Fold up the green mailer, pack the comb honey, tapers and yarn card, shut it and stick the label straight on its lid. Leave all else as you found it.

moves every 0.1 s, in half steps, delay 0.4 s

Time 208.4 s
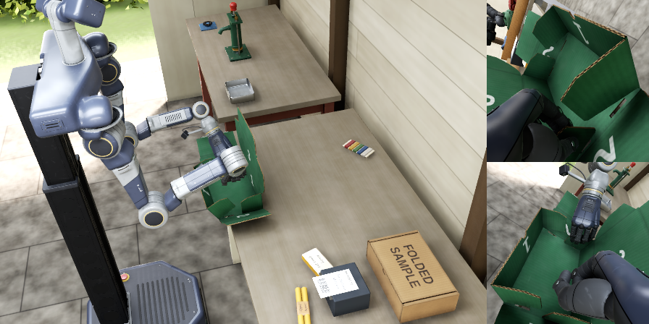C538 R467793581500600501487499599000t536568601i521541565m505539567r490537562l478538557e409775540 L462818643541591509479499598000t515458623i519446625m505448624r488450621l472449610e366778645

R487542487499506507500
R497530498500502503500
R512522504
R527516508
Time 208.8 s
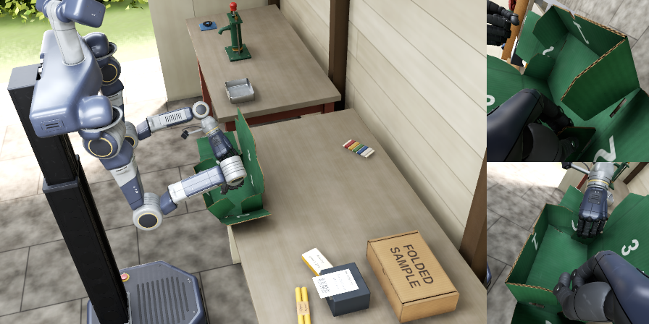C538 R464802578493600500493499600000t535565602i521542564m505540564r490537559l478538555e403777539 L462818643541591509479499598000t516458623i521446625m505448624r488450621l472449610e366778645

R527512508499500502500
R521510506
R518508507t499500501 Lt505473487
R518508507500500503500
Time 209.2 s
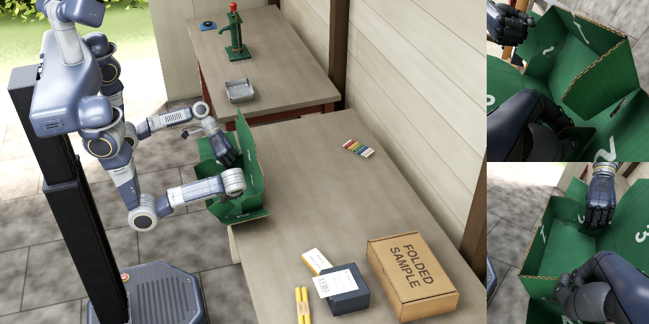C538 R463809576489599500496499600000t535565601i521542564m505540564r490537559l478538555e401777539 L462818643541591509479500598000t516459623i521446625m505448624r488450621l472449610e366778645

R516512505
R516514505500500503500t499500501
R515514507499500504500
R513514506499500504500
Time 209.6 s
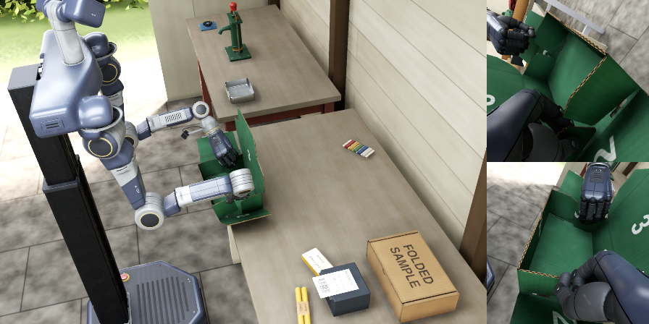C538 R469812578488599500496499600000t535565601i521542564m505540564r490537559l478538555e408776539 L462818643541591509479500598000t516459623i521446625m505448624r488450621l472449610e366778645

R507514503501500506500
R502514501499500507500t499499502
R497514500498500506500
R497516500499500504500t499498503 L500508503
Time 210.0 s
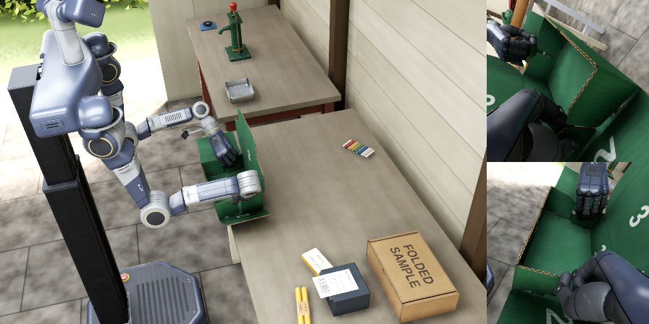C538 R472814579485599500496499600000t535566601i521542564m505540564r490537559l478538555e411775540 L462818643541591509479500598000t516459623i521446625m505448624r488450621l472449610e366778645

Rt499497504 L500502503
L500498503t503479491i499516493m500505498r501503499
Rt499496504 L500496503t501492497i500506498m500502499r500501500
Rt499496505m501500500 Lt500501500i499499500m500499500r500499500l500499500
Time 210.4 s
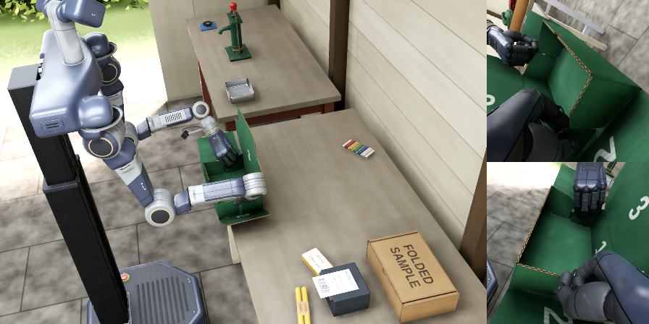C538 R473816579480598500496499600000t534567600i521542564m505540564r490537559l478538555e414773540 L462818643541591509479500598000t516459623i521446625m505448624r488450621l472449610e366778645

Lt499502500i499498500m500498500r500498500l500497500
Rt499496505m501500501 Lt500502500i500497500m500497500r500496500l500496500
Rt499495506r499501501 Lt500503500i499496500m500496500r500496500l500495500
Lt499509500i499491500m500490500r500491499l500486500
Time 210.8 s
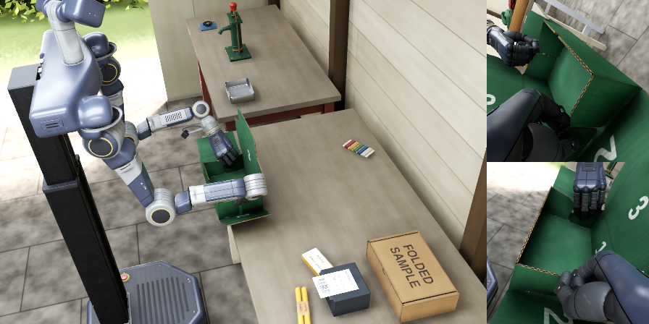C538 R473816580479598501496498600000t534567600i521542564m505540564r490537558l478538555e415773540 L462817644541591509479499598000t516460624i523446626m505447625r488449621l472449610e366778646

Lr500492500
Rm500501500 Lr500491500
Rt499494507 Ll500497500
Lt500501501
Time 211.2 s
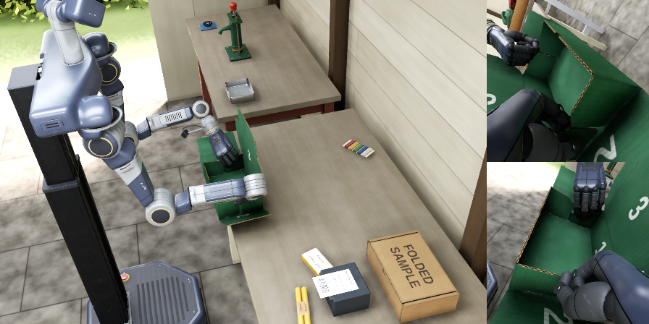C538 R473816580480598501496498600000t534567600i521542564m506540564r490537558l478538555e415773540 L462817644541591510479499598004t516463624i522443626m505444625r488445621l472445610e366778646

hold
Rr500500501 Lt500501500m499499500
Rt499493507
hold
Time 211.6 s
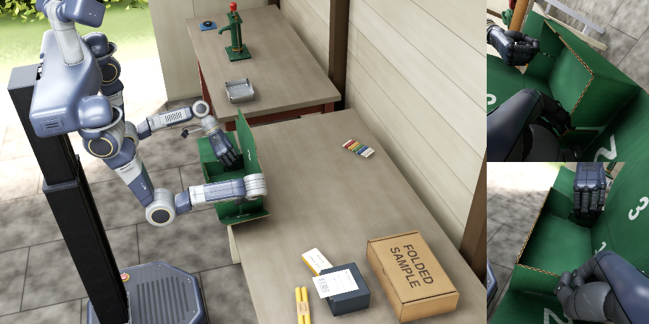C538 R473816580480598501496498600000t534567600i521542564m505540564r490538558l478538555e415773540 L462817644541591509479499598020t515471624i521435626m505435625r488435621l472433610e367778646

Rt499493508 L498496499
Rm501500500 L497478498
L493460497
Rt498492508 L490450497
R495516496r501501500 L490446500499500502500t500504500i500495500m500496500r500495500l500495500
Rm500499500 L493434512499500504500t500513500i500487500m500487500r500488501l501488500
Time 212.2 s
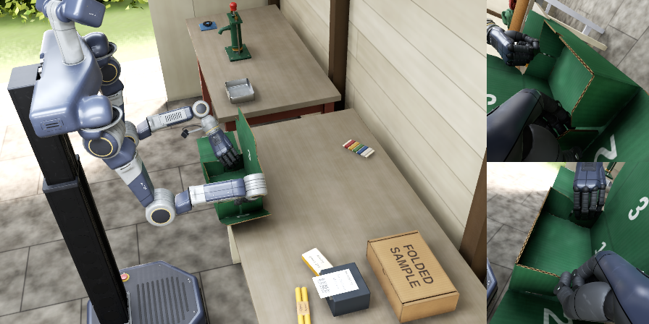C538 R473816580479598501496498600000t534566601i521542564m505541564r490538559l478538555e415773540 L462817644541591509479499598022t515472624i521435626m504434625r488434621l472433610e366778646

L492428529498498506500t500514500i500486500m500486500r500488501l501487500
Rr500500501 L485450557498496509500r500490500l500490499
L477478579497496510500
Rt498491508r499500501 L474494590497498510500
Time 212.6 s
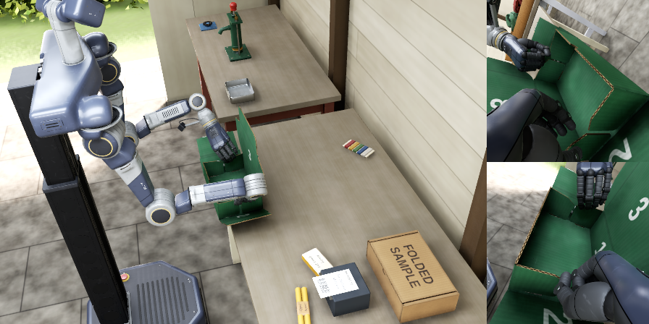C538 R473816580479598502496498600000t534566601i521542564m506541564r490538559l478538555e415773540 L460805643540591509479500598027t515474624i521432626m504432625r488431621l472430610e368778647

L475498592498498512500
L475500592498496512500
Rt498491509m500501500 L475500592498496512500
L476504591498496512500
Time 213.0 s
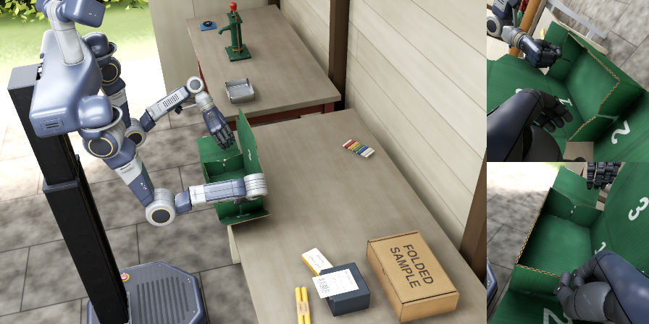C538 R473816580479598502496498600000t535566601i521542564m506540564r491538559l478538555e415773540 L456796655535593508477500597051t515486624i521420626m504420625r487420622l472418609e372777650

L478516585498496512500e515486545
L482546560498498509500
L490566528499498507500
L505538478
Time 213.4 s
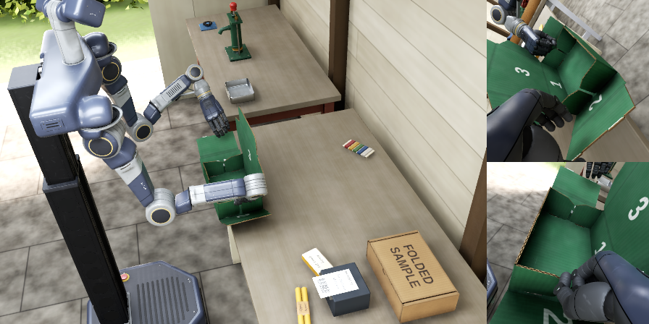C538 R473816580479598501496498600000t534566601i521542564m506540564r490538559l478538555e415773540 L450796675527596507475500597052t515487624i521420626m504420625r487419621l472417609e378775657

Rt498490509 L516496441
L517476437
L513474446m501491502
Rt499493507 L515466443m501490502r500497500
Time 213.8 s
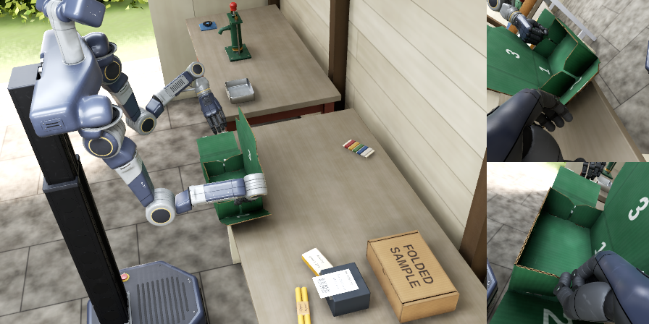C538 R473816580479598501496498600000t535566601i521542564m505541564r490538559l478538555e415773540 L446805689521598506473500596052t515487624i521420626m504420625r487419621l472417609e379774663

Rt500494506m500499499 L518458430m501490502
L520456421r500499500
Rt501495505r500500499 L519464415r500501500
L520478414
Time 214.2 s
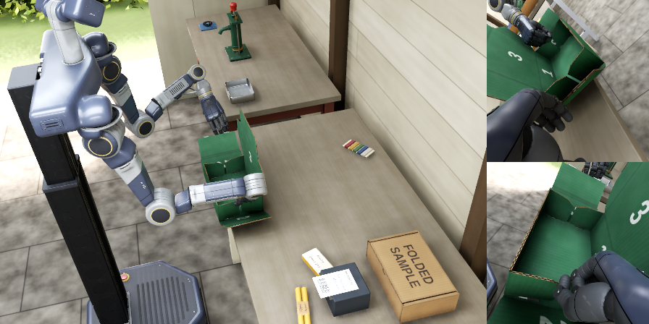C538 R474816580479598501496498600000t533563604i521542563m506541564r490538559l478538555e415773540 L449800678521598505472501596051t515487624i521420626m504423625r487420621l472417609e379775659

Rt501503497m500500501 L522492415m500500499
Rt501506494 L520508421m500501499
Rt501506494 L519520428m500502499
L514532444
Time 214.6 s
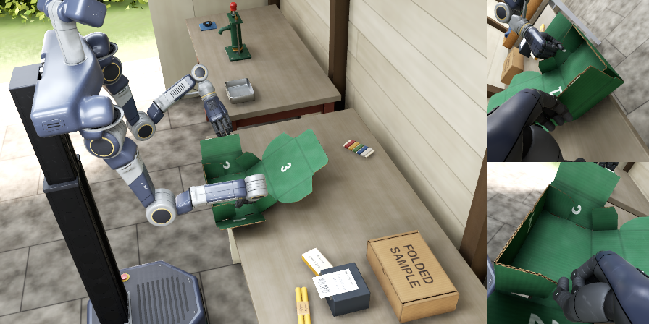C538 R473818579479598500496499600000t533559608i521542563m505540563r490538559l478538555e414774540 L454793663520598506472499596054t515487624i521420626m504416626r487418621l472417609e379775657

Rt500502498 L508538461m499501500
L504544475m499501500
L501550483
L499552492
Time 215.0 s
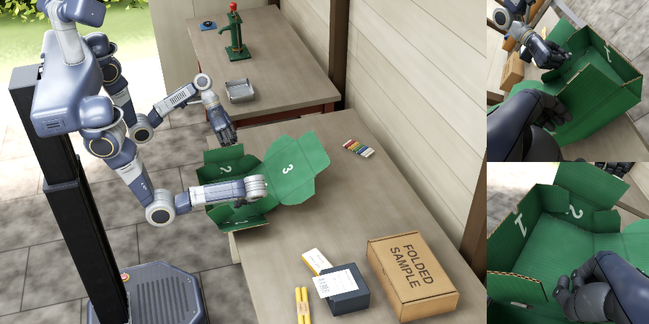C538 R473818579479598500496499600000t534563604i521542563m505540564r490538558l478538555e414774540 L459794646520598506472499596053t515487624i521420626m504418625r487419621l472417609e379776653

L498548499t500496501i500504500m501503501r500504500l500506500
L498538506t500495501i500505500m501504501r500505500
L498526509t500495500i500505500m500504500r500505500l500506500
L497522507t500495500i500505500m500504500r500505500l500504500
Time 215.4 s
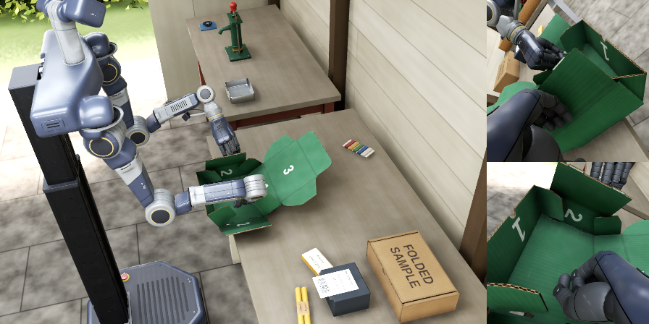C538 R473818579479598500496499600000t534564603i521542563m505540564r490538558l478538554e414774540 L460803640520598506472500596052t515487624i521420626m503421625r487419621l472417609e376777651

L496522505t500496499i500503499m500502499r500507500l500505500
L498520503t501486497i500508498m500504499
L498516503t502479495i500511498m500506499r500505500l500505500
L498512503t502473492i500514497m500508498r500503500
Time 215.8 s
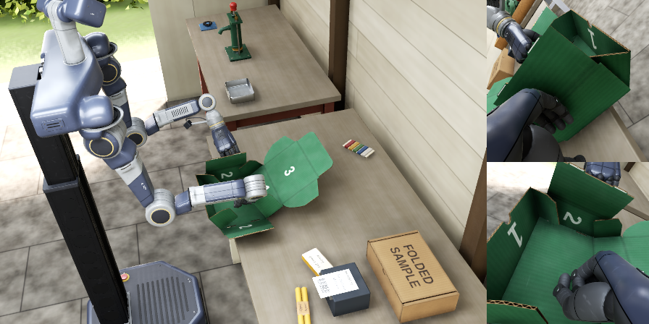C538 R473818579479598500496499600000t534564603i521542563m505540564r490538558l478538554e414774540 L460812641520598506472500596043t515482625i521424626m504425626r487424621l472423609e374777650

L498510503t502479493i500512497m500508498r500505500l500505500
L498508503t501485494i499510497m500508498
L498506503t500494498i499507499r500505500l500505500
L498504506t500501502i500504500m500502501
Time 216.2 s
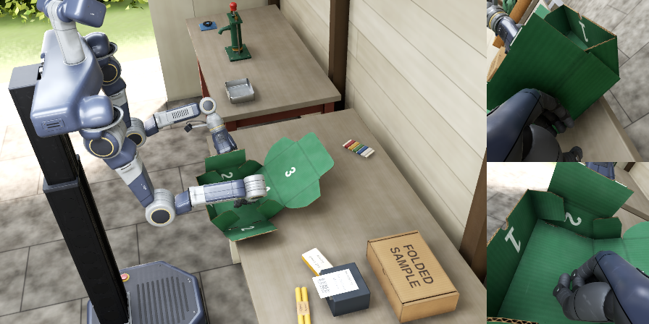C538 R473818579479598500496499600000t534564603i521542563m505540564r490538558l478538554e414774540 L460816642520598506472500596022t516469622i521433624m504431624r487431621l472429609e373777649

L498502506t499508504i500501501m500499502r500506500l501506500
L498500506t499514506i501497502m500498503r500505500l501505500
L497500507t499511504i500498501m500499501r500505500l500505500
L496498505494502498500t501495498i500505499m500504499
